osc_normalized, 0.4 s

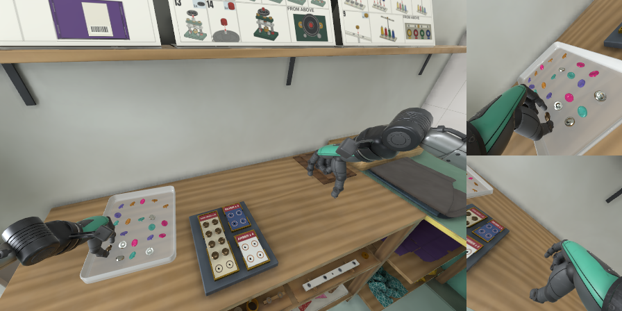R 491 -288 201, 0 -1 -100, 97 26 0, 49, tips 15 3 125, 15 91 125, 6 43 74, -10 40 66, -22 39 60. L 474 303 24, 0 -1 -100, -100 -2 0, 13, tips 15 -27 124, 15 -67 126, 6 -43 74, -10 -41 66, -22 -39 60. Base. Head -6 26. Camera 145 -10 522, 83 -9 -54, -10 -99 1

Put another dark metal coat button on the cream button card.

[0.000, 0.000, 0.000, 0.000, 0.000, 0.000, -0.03, 0.000, 0.000, 0.000, 0.000, 0.000, 0.000, 0.000, 0.000, 0.000, 0.000, 0.000, 0.000, 0.000, 0.000, 0.000, 0.000, 0.000, -0.023, 0.000, 0.000, 0.000, 0.73, 0.000, 0.000, 0.000, 0.000, 0.000, 0.000, 0.000, 0.000, 0.000, 0.000, 0.000, 0.000, 0.000, 0.000, 0.000, 0.000, 0.000, 0.000, 0.000, 0.000]
